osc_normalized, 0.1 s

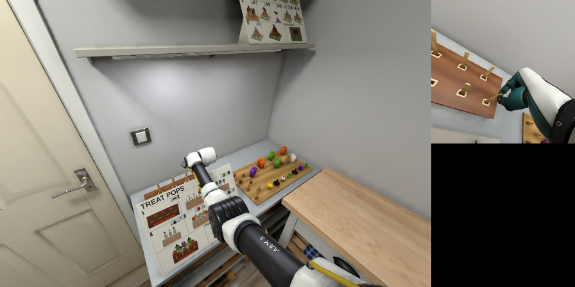R 703 -207 135, 0 0 -100, 100 3 0, 0, tips 15 38 124, 17 51 126, 7 45 63, -10 43 56, -22 42 51. Base. Head -23 33. Camera 75 -38 759, 77 -33 -55, -40 -92 0

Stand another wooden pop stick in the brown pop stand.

[-0.009, -0.004, -0.018, 0.000, 0.000, 0.000, 0.99, 0.000, 0.000, 0.000, 0.000, 0.000, 0.000, 0.000, 0.000, 0.000, 0.000, 0.000, 0.000, 0.000, 0.000, 0.000, 0.000, 0.000, 0.000, 0.000, 0.000]
